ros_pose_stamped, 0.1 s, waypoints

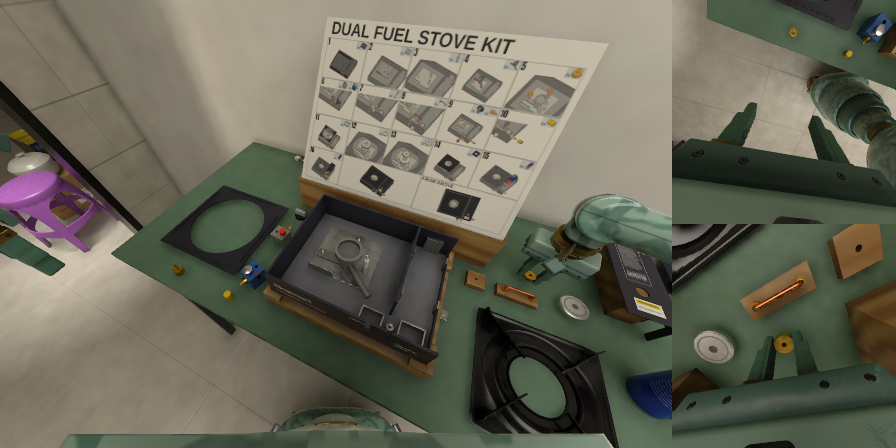R 424 -463 33, 1 -1 -100, 64 77 0, 24. L 335 434 256, 0 0 -100, -34 -94 0, 70. Base. Head 0 50. Camera 153 0 544, 64 0 -76, 0 -100 0
right_pose: {position: {x: 0.4238, y: -0.4626, z: 0.0334}, orientation: {x: 0.343, y: 0.939, z: -0.002, w: 0.004}}
right_gripper: {position: 0.0237}
left_pose: {position: {x: 0.3351, y: 0.4343, z: 0.2558}, orientation: {x: 0.985, y: -0.175, z: -0.001, w: 0.001}}
left_gripper: {position: 0.0703}
base: {forward: 0.0000, left: 0.0000, turn_left: 0.000}
head: {pan: 0.000, tilt: 0.870}

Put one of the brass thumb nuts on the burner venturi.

right_pose: {position: {x: 0.4245, y: -0.4621, z: 0.0496}, orientation: {x: 0.347, y: 0.938, z: 0.002, w: 0.002}}
right_gripper: {position: 0.0141}
left_pose: {position: {x: 0.3346, y: 0.4342, z: 0.2564}, orientation: {x: 0.985, y: -0.175, z: -0.001, w: 0.001}}
base: {forward: 0.0001, left: 0.0000, turn_left: 0.000}
head: {pan: 0.001, tilt: 0.874}
